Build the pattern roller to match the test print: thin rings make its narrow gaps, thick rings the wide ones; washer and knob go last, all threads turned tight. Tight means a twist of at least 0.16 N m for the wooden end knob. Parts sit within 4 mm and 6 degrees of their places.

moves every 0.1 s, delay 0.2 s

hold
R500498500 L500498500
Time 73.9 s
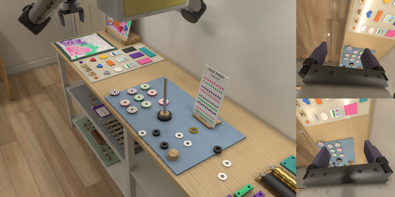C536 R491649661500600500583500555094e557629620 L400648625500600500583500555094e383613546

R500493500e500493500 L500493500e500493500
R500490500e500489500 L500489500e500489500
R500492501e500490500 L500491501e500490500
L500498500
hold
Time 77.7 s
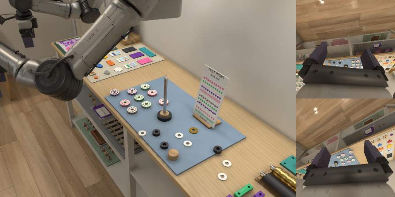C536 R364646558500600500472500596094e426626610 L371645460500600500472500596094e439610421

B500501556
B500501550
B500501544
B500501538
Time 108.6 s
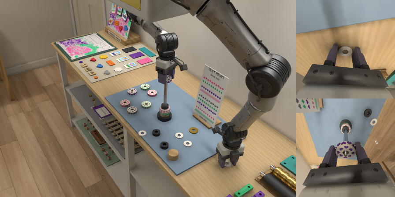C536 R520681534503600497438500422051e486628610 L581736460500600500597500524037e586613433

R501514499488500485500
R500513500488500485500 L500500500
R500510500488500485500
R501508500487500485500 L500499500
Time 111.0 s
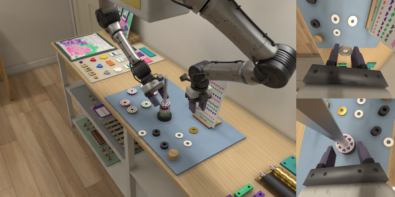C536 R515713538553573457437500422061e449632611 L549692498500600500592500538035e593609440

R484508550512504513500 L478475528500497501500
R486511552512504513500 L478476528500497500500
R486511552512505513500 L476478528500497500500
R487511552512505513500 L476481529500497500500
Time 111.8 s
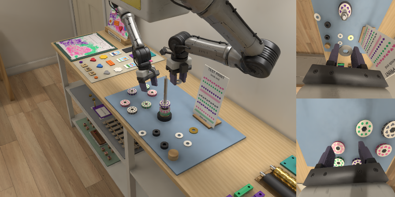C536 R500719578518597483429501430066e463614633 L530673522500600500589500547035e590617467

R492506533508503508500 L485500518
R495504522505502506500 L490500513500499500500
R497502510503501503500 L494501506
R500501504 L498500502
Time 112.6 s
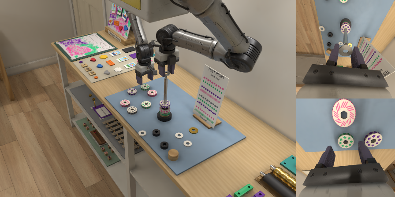C536 R495723599500600500424500435066e470608637 L519672534500600500587500549035e583621483

R500524499 L500515499e494506496
R501522500500500500483 L500513500
R500516500 L499513500
R500508500 L500512500501500500500
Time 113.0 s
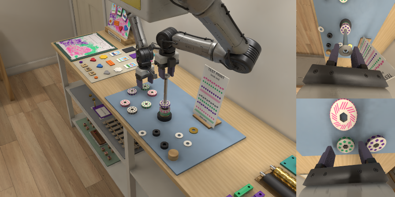C536 R495729599500600500424500435066e472612633 L519675534500600500587500549035e582623482

R500503500 L500513501506500504500
L500514500512500507500
L500514499516500509500
L499513500517500509500
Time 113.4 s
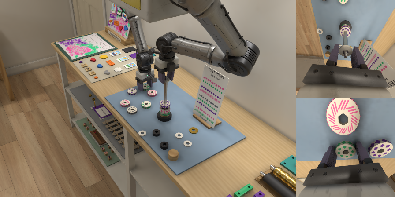C536 R495733599500600500424500435052e473615630 L519681535498600503587500549035e581624480

R500500500 L500513501516500509500
L500512500516500509500
L500509500516500509500
R500499500 L500507500516500509500
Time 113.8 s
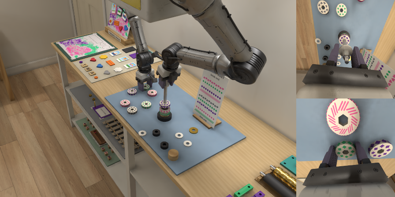C536 R495734599500600500424500435051e473615630 L519687535486596526587500549035e582624467

R500494500 L500508501516500509500
R500486499 L500511501517500509500
R502478496 L500513501517500509500
R503472492500499500500 L500516500515500509500
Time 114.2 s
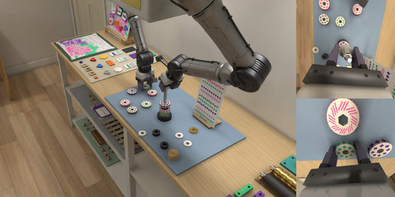C536 R495733599500600500424500435051e473614631 L519690535474584547587500549036e582624455

R506469484500498500500 L500529499509500506500
R508467478500497500500 L500541499504500502510
R510467475500497500500 L499533500
R510468475500497500500 L500516500
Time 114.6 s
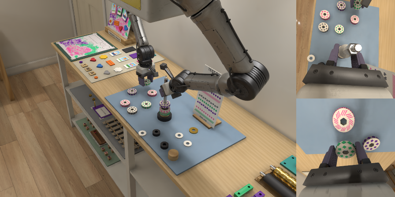C536 R497720594500600500426500433051e472608637 L519701535464569562587500550035e575628448

R510469474500497500500
R510469473500497500500
R510469473500497501500
R510469474500497501500 L501499498499500500500
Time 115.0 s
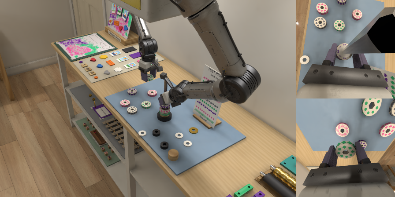C536 R500708584500600500428501430051e473606638 L519708535464569563587500550046e573630449

R510468474500497500500 L505498491496500498500
R510468474499497500500 L510497483493500496504
R509469474499498500500 L515498473489500494500
R510469474500498500500 L519501465486500492500
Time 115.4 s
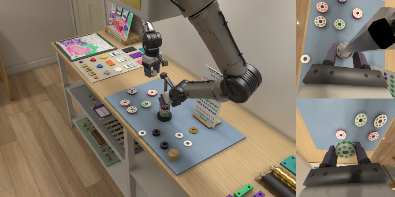C536 R505694573500600501432500427051e478605637 L520707533465571561587500550046e574629449

R510469473500497500500 L520507461484500491500
R511470472500497500500e512510488 L519513461484500491500
R511473471500497500500e508517483 L518517462483500491500
R511477467500497500500e514517479 L519518461483500490500
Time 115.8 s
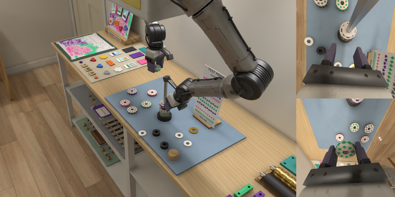C536 R509681562500600500434500425051e485605635 L527708520474584547587500549050e581623445

R513482464500497500500 L519519461483500490500
R514487463500497500500 L519519461483500491500
R513493466 L518518463483500491500
R512497471500498500500 L516516466485500491500
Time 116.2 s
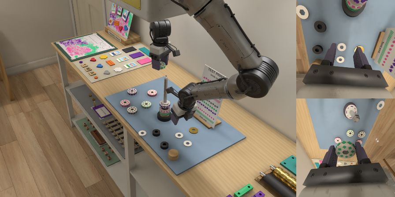C536 R514671549500600500438500422051e491612626 L535715503486596525587500549050e583620443

R508500478 L512512475488500493500
R505501485 L508508482492500496500
R503500493 L504504492496500498500
hold
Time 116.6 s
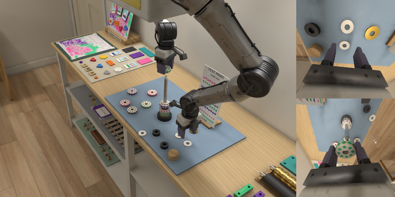C536 R518669536500600500440500420051e500616615 L542722489498600503587500549050e583620444

hold
hold
R500511500 L500509500
R501521500500499500500 L500519500
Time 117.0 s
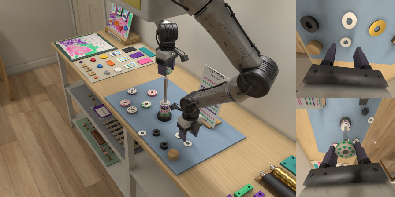C536 R519669534500600500440500420051e501617614 L543723487500600500587500549050e583620444

R500521501 L499523501
R500515500 L500522501500500500483
R500512500 L500516500
R500512500499500499500 L500509500
